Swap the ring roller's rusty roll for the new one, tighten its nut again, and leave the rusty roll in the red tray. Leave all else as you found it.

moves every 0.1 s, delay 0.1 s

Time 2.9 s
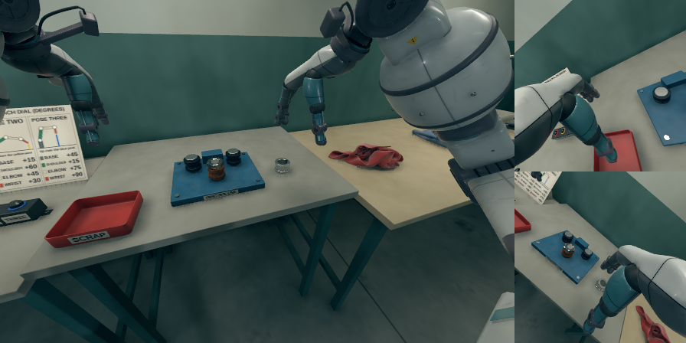C534 R523544356501600500449501586119t521487652i530630654m506630655e627560332 L405543353500600499551499414119t521514652i530370654m506370654e372565259

hold
R502501503t500503501i500497501m500496500e506495496 L504502502t500497501i500503501m500504500e499497499
R505503509500501500500t500507501i500493501m500493500e515489490 L510504505500501500500t500493501i500507501m500507500e496492497
R512506519500503500500t500510501i500490501m500490500e522487483 L522508509500502500500t500490501i500510501m500510500e495482499
R519509529500504501500t500510500i500490500m500490500 L535512514500503500500t500490500i500510500m500510500e496476500
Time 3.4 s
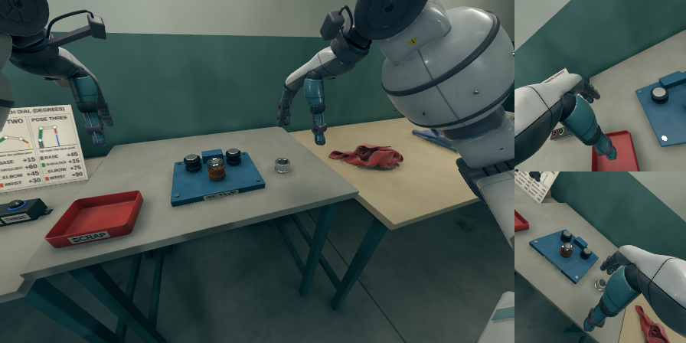C534 R525545358501600500450501587111t521492653i530623655m506625654e629558330 L408544354500600499550499413112t522508653i530377655m506375654e372564258

R524512537500505501500t500510500i500491500m500490500 L545517519500504500500t500490500i500509500m500511500e499471504
R526513541501505501500t500510500i500491500m500490500 L549519522501505500500t500490500i500509500m500511500e502468507
R525514543501505501500t500510500i500490500m500489500 L550520523501505499500t500490500i500510500m500511500e509477513
R525513543501506501500t500511500i500490500m500489500 L550520523501505499500t500489500i500510500m500510500e518492521
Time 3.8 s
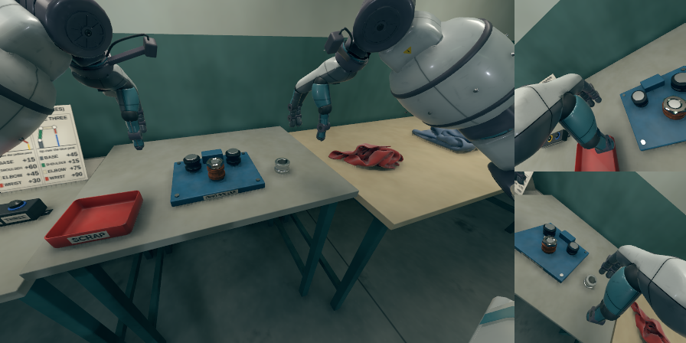C534 R534550373501600499456501590085t522505653i530611655m506611654e638555322 L425551362499600499545500411085t522495653i530389655m506390654e371552260

R525513541501506500500t500504500i500499500m500499500 L551520523500504499500t500490500i500510500m500505500e525505526
R525513540501505500500t500512500i500494500m500497500 L551521523500504499500t500497500i500504500m500505500e528508528
R520511533501504501500t499500500i500498500m500497500 L551520523501505499500t500497500i500503500m500504500e529507527
R514508523501503501500t500499500i500500499m500499500 L550521522501505500500i500502500m500501500e527503524
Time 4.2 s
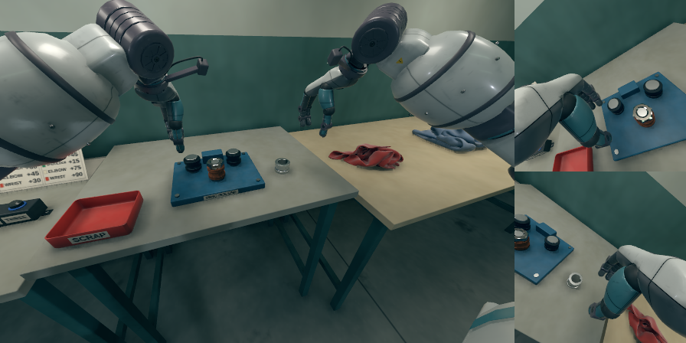C534 R544555390500600499462501593067t521516653i530603655m506605655e643553317 L445559371500600499540499408067t522486653i530399655m506398654e380551270

R507504512501502500500t501509499i500494499m500495499 L547521520501504500500t500489499i500508499m500503499e524494520
R503501505t501500500i500499500m500499500 L540521517501503500500t500499500i500501500m500501500e520493516
Rt500498500 L527521511501502499500i500498500e513501510
L512520505
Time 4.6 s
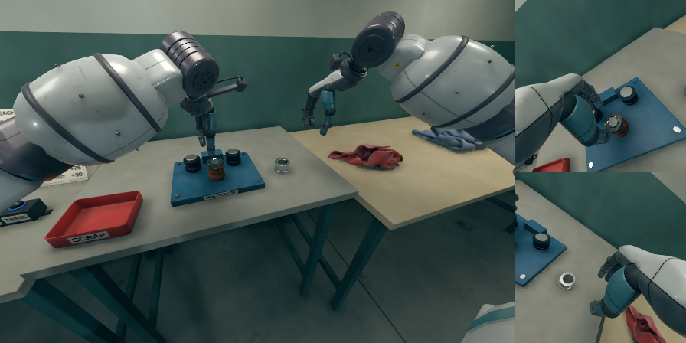C534 R547557394500600499465501594062t522518653i530600655m506601654e644553316 L463568379499600499535500406058t522480653i530403655m506401654e390550279

L502513502
L499506500
hold
hold
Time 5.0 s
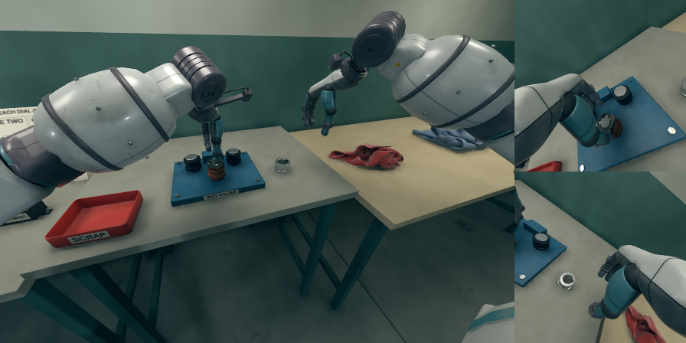C534 R547557394500600500465500594066t521515653i530601655m506602654e645552316 L465572379500600500535500406062t521483653i530401655m506400654e392552280

hold
hold
hold
L499506500500501500500
L499512501
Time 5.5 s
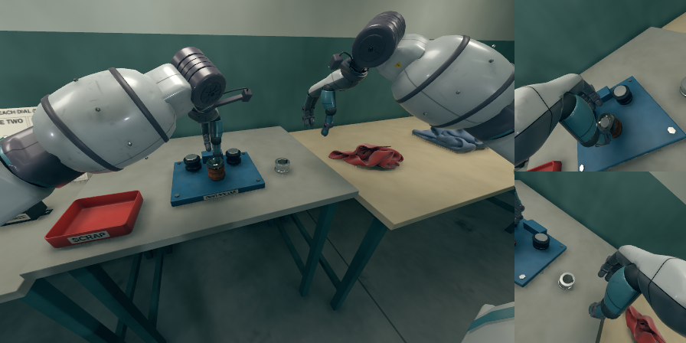C534 R547557394500600500465500594066t521515653i530601655m506602654e644552316 L465572379500600500535500406062t521483653i530401655m506400654e392552280

L499517501
L499517501t500498500i500502500m500502500
L500514500t500495500i500505500m500505500
L500509500t500491500i500508500m500508500
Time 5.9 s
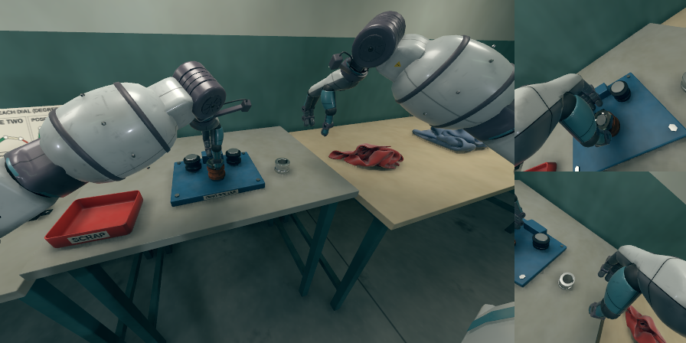C534 R547557394500600500465500594066t521515653i530601655m506602654e644552316 L465579380500600500534500406060t521482653i530402655m506402654e391556279

L501504500t500489500i500510500m500510500
Lt500499500i500501500m500502500
Lt500495499i500502499m500500499
L500501500500498500500t501485497i500509498m500503498
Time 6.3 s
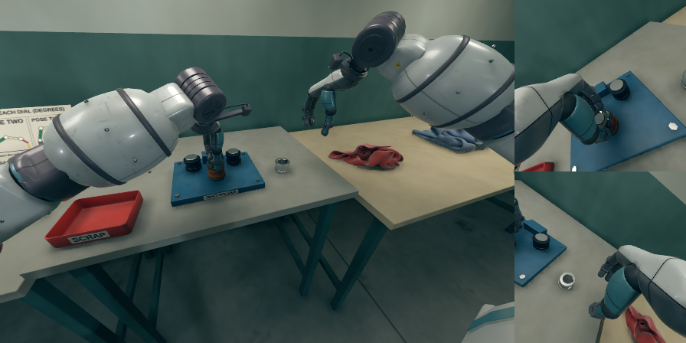C534 R547557394500600500465500594066t521515653i530601655m506602654e644552316 L465581380500600500534500406049t521477654i530408655m506408655e391558279

L500500500500489500500t502475495i500515497m500507498
L500500501500479500500e514490511
L500500502499467500500t503475494i500517496m500510498e519468516
L500500502499459500500e524447519
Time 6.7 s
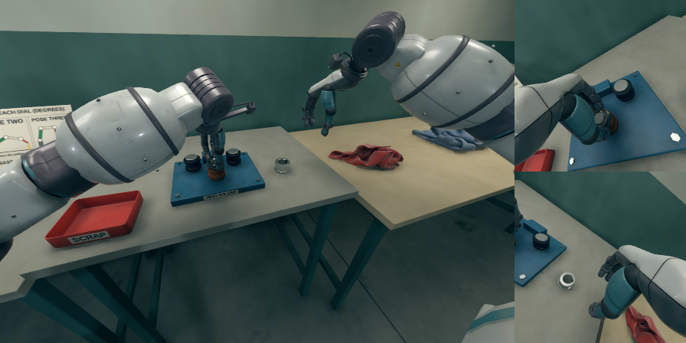C534 R547557394500600500465500594066t521515653i530601655m506602654e644553316 L465581380501600500552500414045t521474653i530410654m506408654e394557281

L500500502499455501500e530438519
L500500501499456501500i499516497e537441519
L500500501500460501500e537447515
L500500501500467501500e534459512
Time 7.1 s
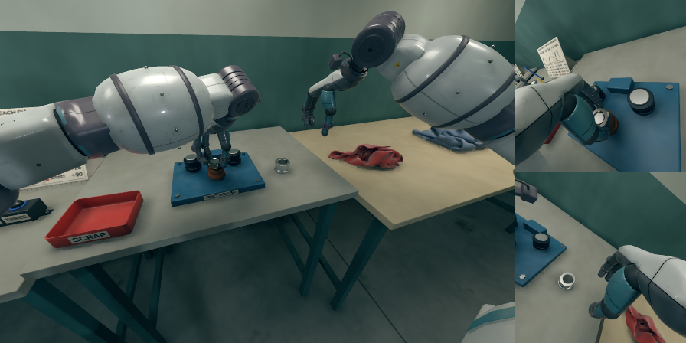C534 R547557394500600500465500594066t521515653i530601655m506602654e644553316 L464581380501600500591499459044t521474653i530410654m506409654e404535288

L500500501499480501500e523475507
L501500501499492500500
hold
hold
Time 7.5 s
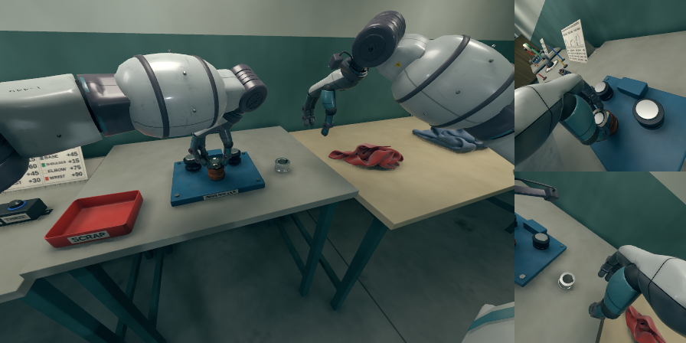C534 R547557394500600500465500594066t521515653i530601655m506602654e644552316 L464580380500600500598500482045t520474653i530410654m506408654e413524291

hold
L500500500t502487498i500509499m500505499e500495499
L499500499t500501500i500501500m500501500e499492498
Li500499500m500499500e500488498
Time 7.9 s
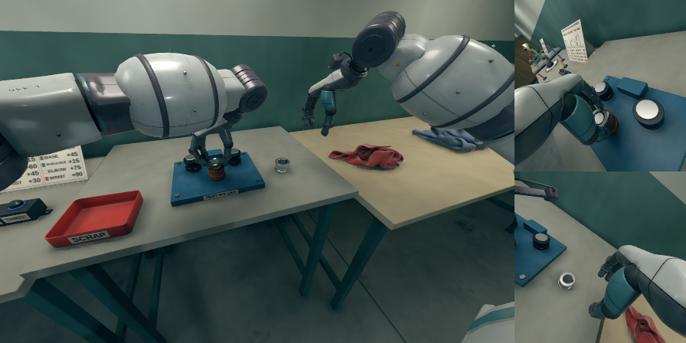C534 R547557394500600500465500594066t521515653i530601655m506602654e644553316 L464581380500600500598500482045t521475653i530410655m506408654e414523291

L498500500e501489498
L495498500500499502500t500499500i500499500m500499500e503486498
L490499499501499504500t500500499i500499500m500499500e501486497
L488498500501500505500t500503500i500495500m500495500
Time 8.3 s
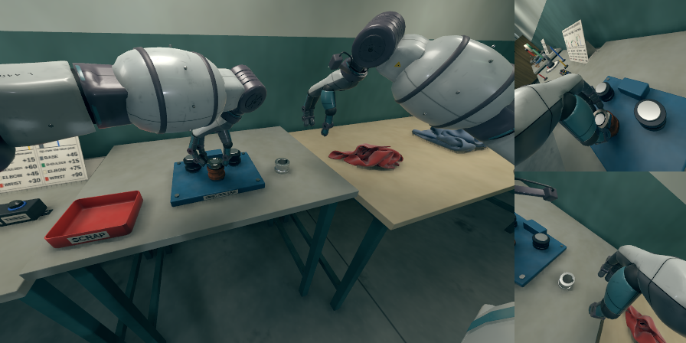C534 R547557394500600500465500594066t521515653i530601655m506602654e644552316 L463580380498600500598502483051t521479653i530408655m506407654e414519290

L488499501501500504500t500503500i500493500m500493500
L491500504500501503500m500495500
L493500509500503501500i500497500m500498500
L491501517500505501500t500491500
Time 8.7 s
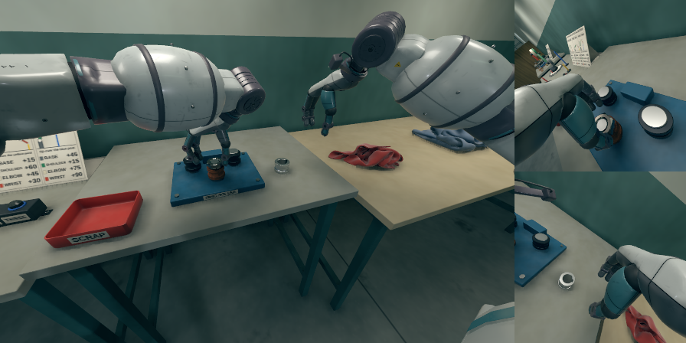C534 R547557394500600500465500594066t521515653i530601655m506602654e644552316 L459580381493600501598507481071t521492653i530402655m505401654e414516289

L486501522500506501500t501488500
L480501520500507500500t501484500e492507498
L474502512501508500500t499481499
L472501500501508500500t496481499
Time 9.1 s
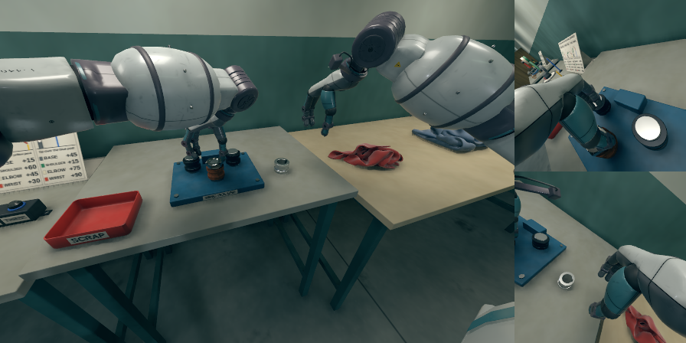C535 R547557394500600500465500594066t521515653i530601655m506602654e644552316 L455580388494600501596506473069t527490653i530401655m505401654e414517289

L475501489501508501500t493487499
L485501481500509500500t491496499i500499500e469503484
L494501478500509500500t493502500e471503484
L504501479500509500500t495506501
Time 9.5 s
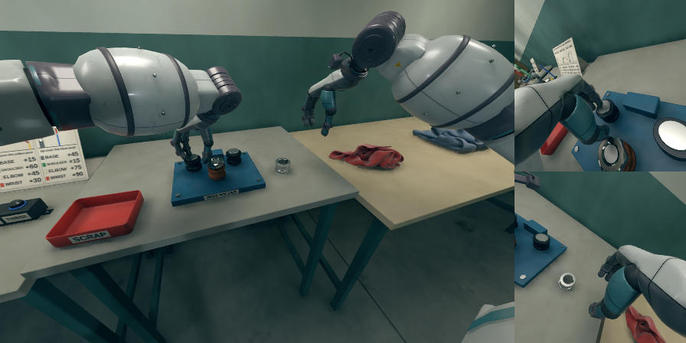C534 R547557394500600500465500594066t521515653i530601655m506602654e645552316 L447580384493600502593507463051t521472652i530401655m506401654e405517285

L513500482500508500500t500508501
L520501489499508500500t503508501
L526500498499508500500t504511501
L527500509500508500500t506512501
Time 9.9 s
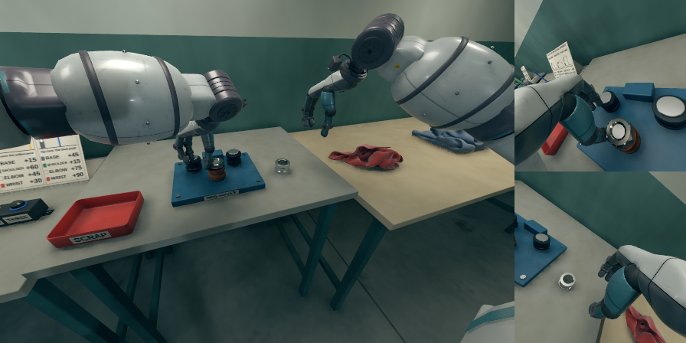C534 R547557395500600500465500594066t521515653i530601655m506602654e645552316 L452580378493600503588508452055t516476652i530401655m506401654e399518281

L526500518500507499500t510510501e518500511
L517500526500506499500t514503501
L507500530500506500500t514495501
L494499529501507500500t509491501
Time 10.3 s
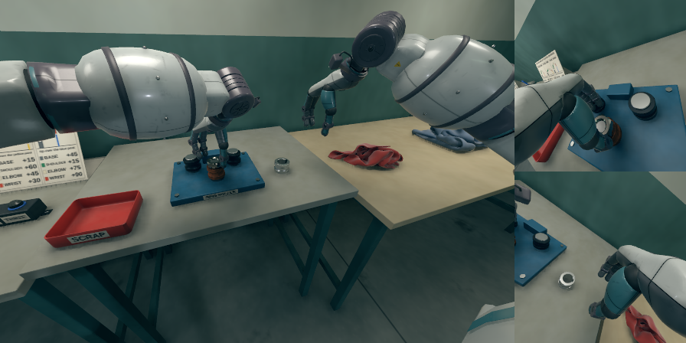C534 R547557394500600500465500594066t521515653i530601655m506602654e644553316 L460579385494600503582507443074t522494653i530401655m506401654e404518284

L485499523501507500500t504489500
L478499513501507500500t499489500e487502493
L476499505501507500500t497490500e481498488
L477499494501508500500
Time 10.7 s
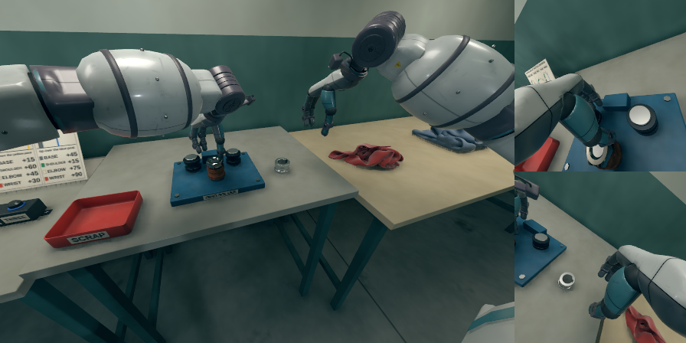C534 R547557394500600500465500594066t521515653i530601655m506602654e644553316 L456579393494600504576507435063t532484653i530401655m506401654e404520285

L481500486500508500500t493497500
L489501479500508500500t491502500
L499501477500509500500t489507500
L511501478500509500500t490511500e484497487
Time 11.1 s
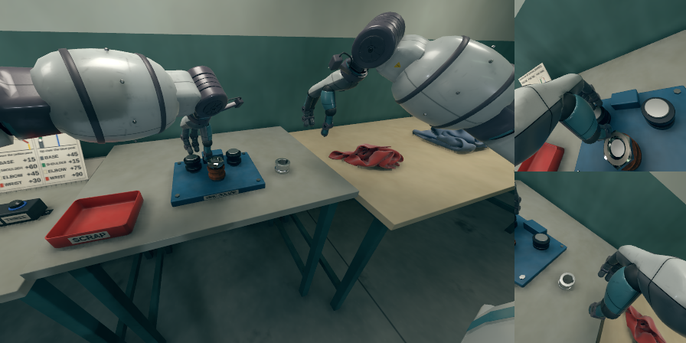C534 R547557394500600500465500594066t521515653i530601655m506602654e645552316 L449579387495600505569507428051t526472653i530401655m506401654e395519279

L521500483500508500500t494514500e495496495
L528500492500508500500t498514500e503499502
L529500502500508500500t503512501e510501508
L527500513500508500500t508506501e515500511
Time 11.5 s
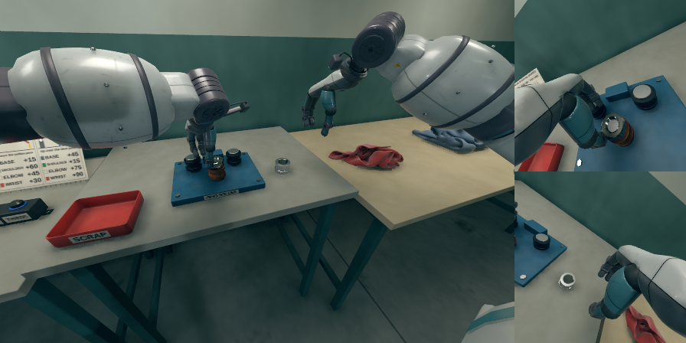C534 R547557394500600500465500594066t521515653i530601655m506602654e645553316 L457579382495600506559507420065t511486652i530401655m506401654e391518276

L522500521500507500500t511500501
L512500527500507499500t512494501
L501500528500507499500t509489501
L489500524500507500500t504486501
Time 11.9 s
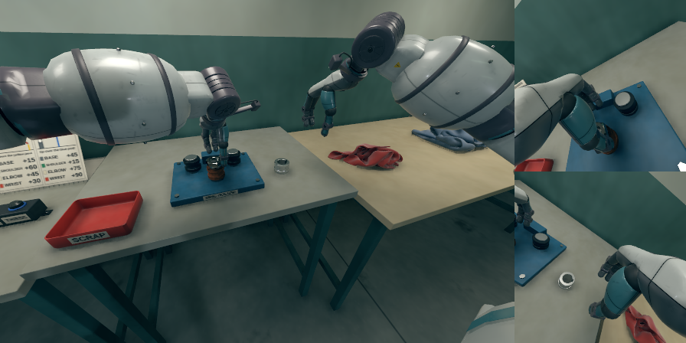C534 R547557394500600500465500594066t521515653i530601655m506602654e644553316 L464579390496600506550507414075t524496653i530401655m506401654e397519280

L482499518501507500500t499486500e494503497
L477499509501508500500t496488500
L475499499501508500500t493493500
L478500488501508500500t491498500
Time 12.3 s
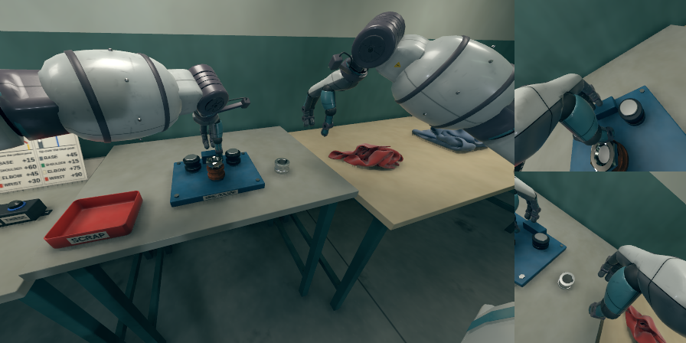C534 R547557394500600500465500594066t521515653i530601655m506602654e644552316 L458579395497600506541506409056t530477653i530401655m506401654e396521280

L484500481501508500500t489504500
L495501477500509500500t491509500e478498482
L506501477500509500500t494513501
L517500481500508500500t498514501
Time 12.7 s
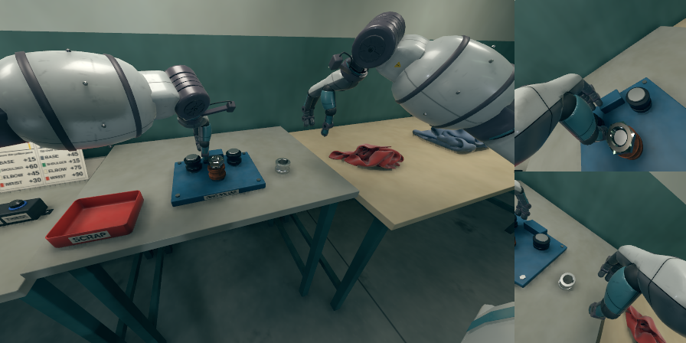C534 R547557394500600500465500594066t521515653i530601655m506602654e645552316 L454578389498600507531507405052t517473652i530401655m506401654e387521273

L525500487500508500500t502513501
L529500496499508500500t507509501
L530500506499507499500t510503501
L525499516500507499500t512497501e517502515
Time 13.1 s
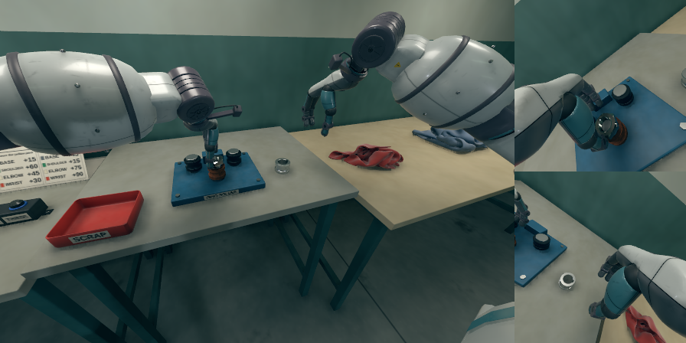C534 R547557394500600500465500594066t521515653i530601655m506602654e645552316 L463578384498600507520507402072t512493653i530401655m506401654e386521272

L518500523500507500500t511491501e517501514
L506500526501507500500t507487500e512502510
L495500526501507500500t501485500
L484499520501507500500t498487499
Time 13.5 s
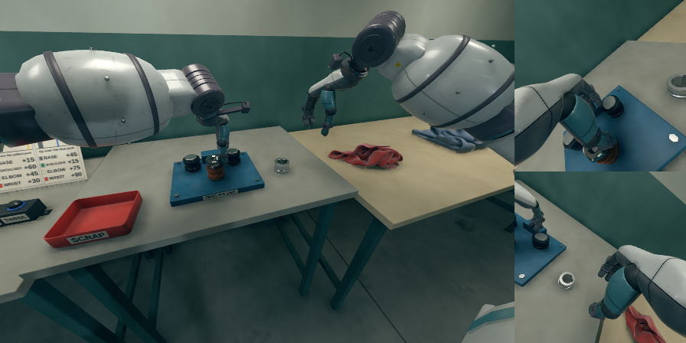C534 R547557394500600500465500594066t521515653i530601655m506602654e644552316 L469578392499600506510507401069t528490653i530401655m506401654e391522277

L479499513500508500500t495491499
L476500502500508499500t493496500
L476500493501508499500t491501500
L482500484501508500500t491506501
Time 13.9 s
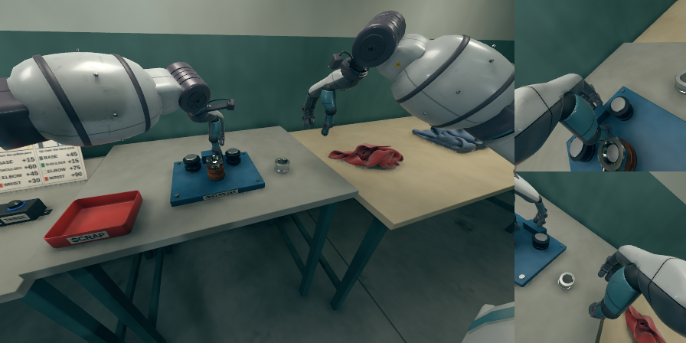C534 R547557394500600500465500594066t521515653i530601655m506602654e644552316 L462577396500600506500506400051t527472652i530401655m506401654e390525276

L490501477500509500500t492511501e480501483
L502501475500509500500t496514501e484498485
L511501476500508500500t501516501
L518501482500506500500t505513501
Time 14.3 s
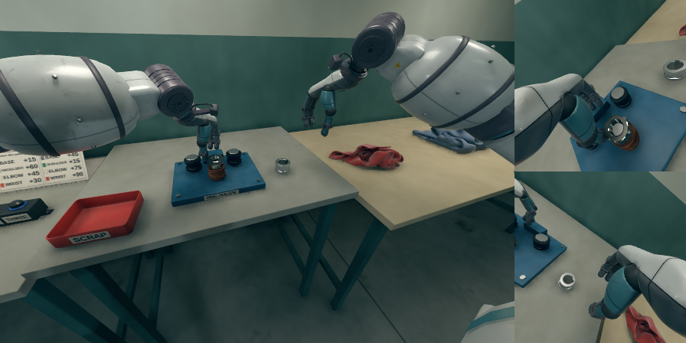C534 R547557394500600500465500594066t521515653i530601655m506602654e645552316 L459578388501600507488507401058t513479652i530401655m506401654e382526269

L519501488499507500500t508508501
L513501490497515500500t510502501
L506501488495523501500t509497501
L500500489495522501500t507494500
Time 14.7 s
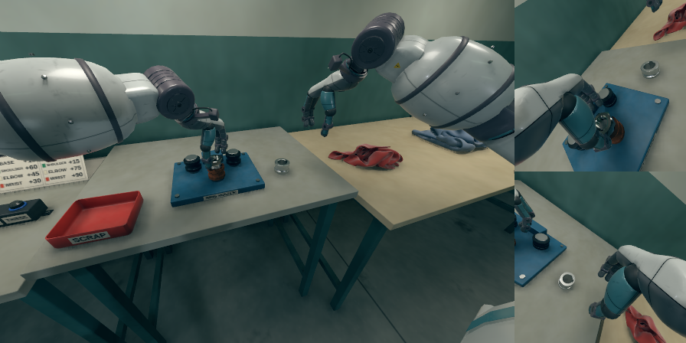C534 R547557394500600500465500594066t521515653i530601655m506602654e644552316 L464578382501600505471505404071t520492653i530401655m506401654e380527268

L499500491496517501500t502494500
Lt498495500
L500500499499503500500
Lt498498500
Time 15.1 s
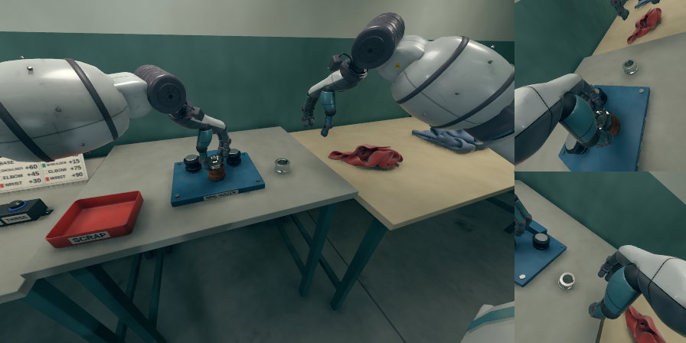C534 R547557394500600500465500594066t521515653i530601655m506602654e645552316 L465578379500600501453500412064t523485653i530401655m506401654e379531268

hold
hold
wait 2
L499501500500510500500t500497500i500504500m500503500e500504501
L498501500500519500500t500493500i500507500m500507500
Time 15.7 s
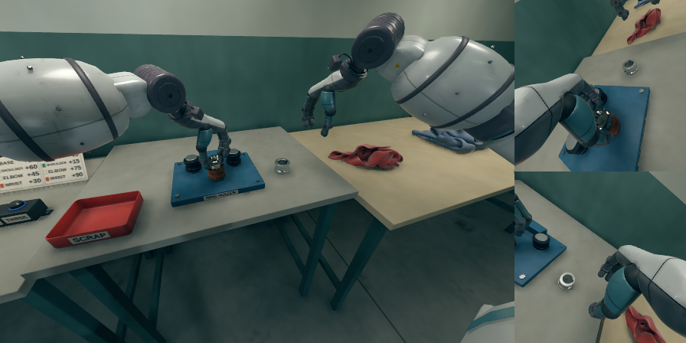C534 R547557394500600500465500594066t521515653i530601655m506602654e645552316 L465578379500600500452500412062t521483653i530401655m506401654e379531268

L497501501500516500500t500490500i500510500m500510500
Lt500489500i500510500m500511500
Lt500492500i500501500m500505500
L500500499499498500500t500494499i500505499m500501499
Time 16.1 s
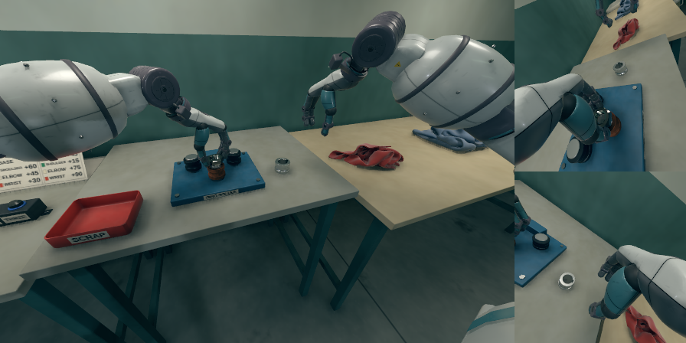C534 R547557394500600500465500594066t521515653i530601655m506602654e644552316 L464578379500600501437500422046t522476654i530409655m505410655e379533268

L500501500499488500500t501484496i500512497m501504498
L501500500500477500500t502476494i500518496m501508497
L501500500500468500500i500516496
L501499501500463500500t503475494i499518496m500511497
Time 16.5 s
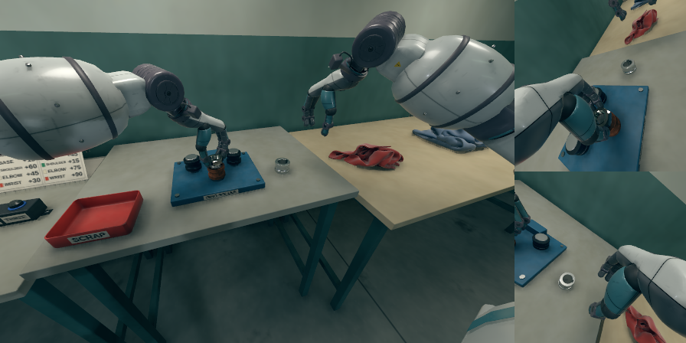C534 R547557394500600500465500594066t521515653i530601655m506602654e645552316 L464578379500600500455500411045t521474653i530410654m506409654e379530268

L501499501500459500500
L501499501500456500500t504475494m500510498
L501499501500454501500
L501499502500452501500e533482523
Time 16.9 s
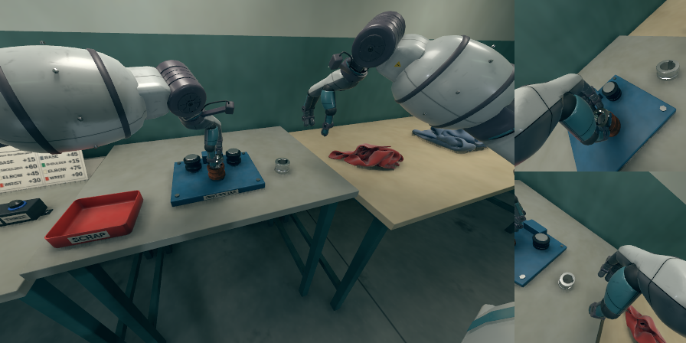C534 R547557394500600500465500594066t521515653i530601655m506602654e644552316 L464578379501600499512499401044t521475653i530410654m506410654e383522270

L501499502500451501500
L500499502500451501500e542487527
L500498502499453501500
L500497502499458502500e542493524
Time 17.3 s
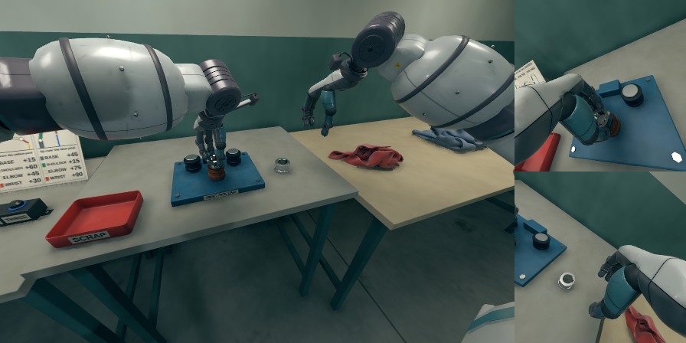C534 R547557394500600500465500594066t521515653i530601655m506602654e644553316 L464578380501600500571499430044t521475653i529411654m506411654e396517279

L501496502499469502500
L501494501500484501500
Lt506473494i500516497
L500494501
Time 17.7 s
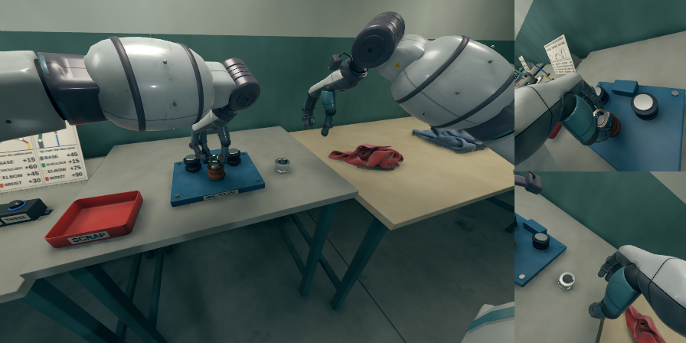C535 R547557394500600500465500594066t521515653i530601655m506602654e644552316 L463578380500600500592500460044t519476653i529411654m506411654e408516286

hold
hold
hold
L501497502500489500500e514493505
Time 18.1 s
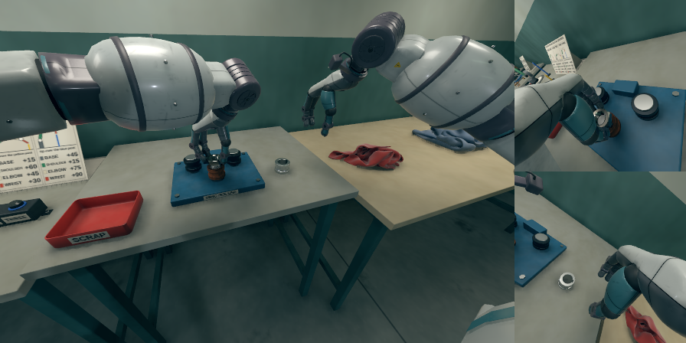C534 R547557394500600500465500594066t521515653i530601655m506602654e645552316 L463577380500600500591500460044t520476653i530411655m506411655e408516286

L500499502500478500500
L500500502500466500500e532500515
L500500502499459500500
L499500502499455500500e543498516
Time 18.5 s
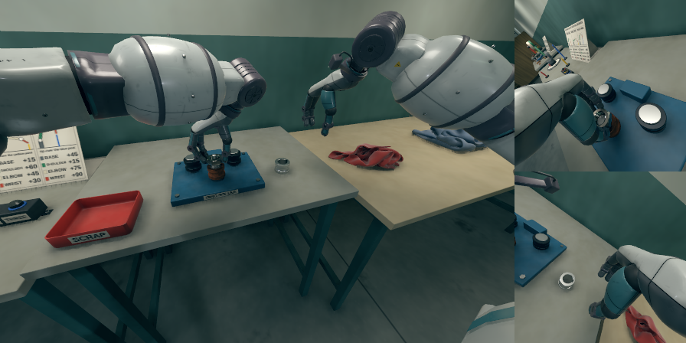C534 R547557394500600500465500594066t521515653i530601655m506602654e644553316 L463577380500600501600500493044t520476653i529411655m506411654e415515289

L499501501499456500500e547484512
L500498501500460500500e546476508
L500496502500467500500t507473494e540480505
L499495502500480500500e526487503
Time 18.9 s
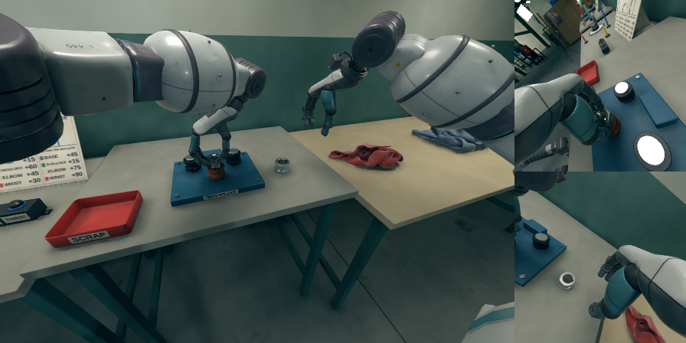C534 R547557394500600500465500594066t521515653i530601655m506602654e644553316 L463577380500600500587500549044t521475653i529411655m506411654e432511294

L499495502
L500497501
L500498500499500500500
Lt502473494i500517496m500507498
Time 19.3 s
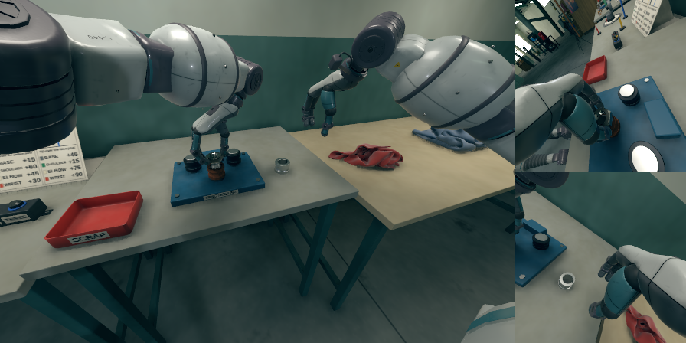C534 R547557394500600500465500594066t521515653i530601655m506602654e644552316 L463576380500600500581500559044t524476653i530411655m506412654e438508295

hold
hold
L500493500t501473494
L500486500e505489497
L500475499e508479494
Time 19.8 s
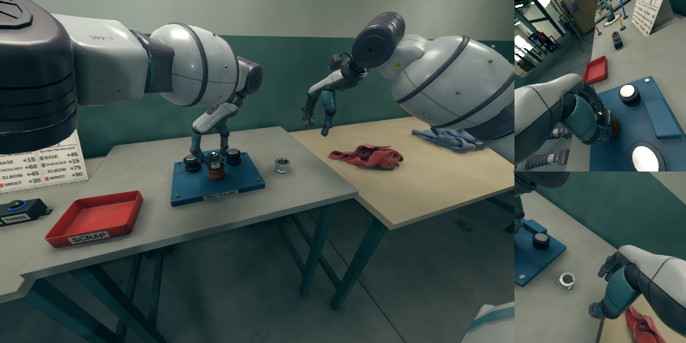C534 R547557394500600500465500594066t521515653i530601655m506602654e645552316 L463575380500600500581500559044t524475653i530411655m506411654e439508295

R499500499 L498469497500501500500e506475491
R493500498500502500500 L485473487500506500500e478478486
R483503496500504500500 L471484474500511500500e447485479
R465504494500508500500 L455492464500515499500e426485469
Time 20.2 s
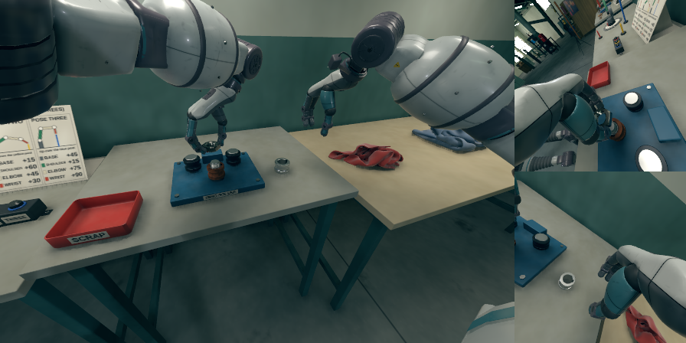C534 R546557394500600500465500594067t521515653i530601655m506602654e643553317 L461565378499600500582501557044t523475653i530411655m506411655e437499292

R451507491500511499500 L449497459500518499500e425483461
R442507490500513499500 L447498456500519500500t501473494e429481455
R440508489500514499500 L449498455500519500500e435482451
R439508489500515500500e435514541 L450498455499519500500e438486447
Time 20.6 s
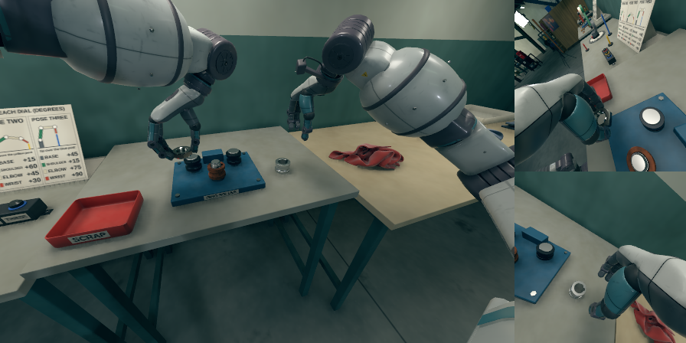C534 R529560391499600500479500598067t521515653i530601655m506602655e628563330 L442563362500600501594500535044t523475653i530411655m506411655e409492277

R438508488500515499500e443495535 L449499456499519500500e441492444
R438507489500514499500e450476531 L449499456499519499500e442499443
R439507489500514499500e454466527 L449498457500518499500e444505440
R440508489500514500500e452463524 L450498456500518500500e447509436
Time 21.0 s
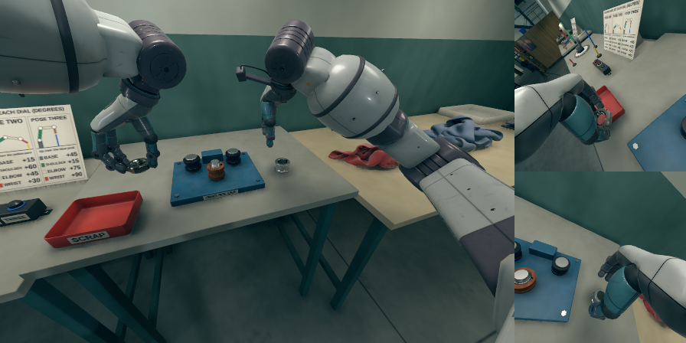C534 R504563387500600500499500600067t521515653i530601655m506602654e605563344 L421563344500600500600500508044t523475653i530411655m506411655e384488254

R440508489500514500500e449461522 L450499456500518500500e452509432
R440507489500514500500e445460518 L449499456500519500500e456511426
R441508489500514500500e443459515 L448498456500519500500e460515422
R449511490500512500500e450467510 L448499455500519500500e464521419
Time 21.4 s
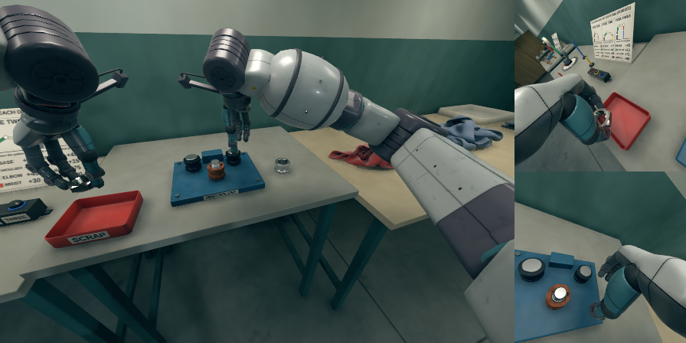C534 R480566382500600500520500598067t521515653i530601655m506602654e584547353 L401562327500600500598500482044t523475653i530411655m506411655e364492226

R460515492500510500500e460479506 L448499455500519500500e469525416
R477517496e478487502 L449498456500519500500t501473494e474531415
R492516499500502501500e495489500 L450498456500519500500e480537416
R500510500e504492499 L451499456500519500500e485546419
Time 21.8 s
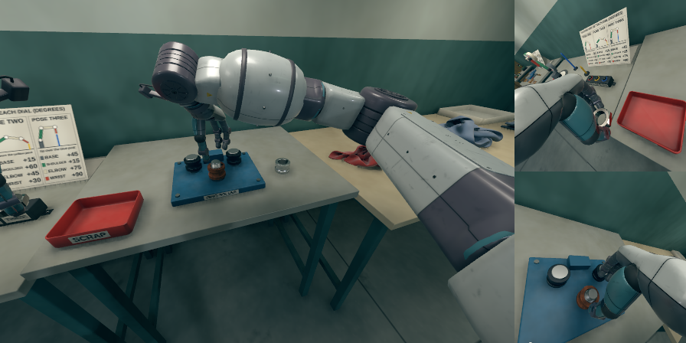C534 R463572379501600500533500594067t521515653i530601655m506602655e568537356 L380562309500600500590500456044t522475653i530411655m506411655e352502193

L451498457500518500500e489557425
L452500459500517500500e494561434
L453500461500516500500e501552442
L464500469500513500500e505533455
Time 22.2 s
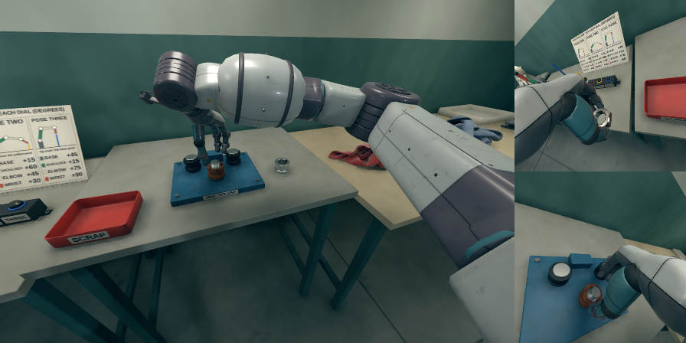C534 R463575379500600500534500594067t521515653i530601655m506602655e568535356 L360562291500600500575500434044t522475653i530411655m506411655e347524163

L477499479500509500500
L489498491
L496499497
R500501501
